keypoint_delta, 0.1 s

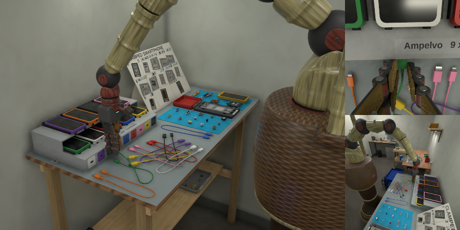R -212 622 1105, 2 100 0, 48 -1 88, 15. Base. Camera 662, 0 40 91, 100 -1 0

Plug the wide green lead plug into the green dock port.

R501500499491500487506500514
